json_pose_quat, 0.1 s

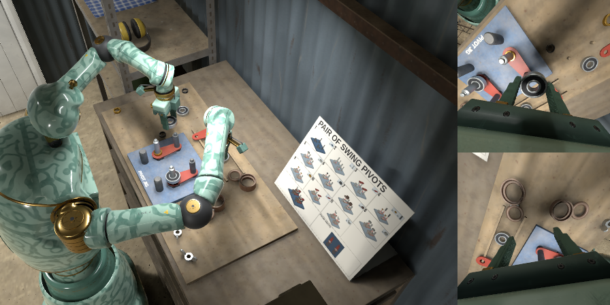R 568 -126 129, -1 0 -100, -71 -70 1, 77. L 485 116 156, 1 0 -100, 74 68 1, 51. Base. Camera 207 -960 1233, 28 59 -75, 90 -44 -1
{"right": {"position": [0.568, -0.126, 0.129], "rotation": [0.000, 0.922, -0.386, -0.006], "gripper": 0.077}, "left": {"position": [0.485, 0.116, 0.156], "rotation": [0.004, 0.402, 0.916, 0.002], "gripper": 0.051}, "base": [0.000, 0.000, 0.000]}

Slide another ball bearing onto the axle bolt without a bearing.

{"right": {"position": [0.620, -0.151, 0.105], "rotation": [0.000, 0.885, -0.466, 0.000]}, "left": {"position": [0.441, 0.097, 0.159], "rotation": [0.000, 0.403, 0.915, -0.001], "gripper": 0.041}}
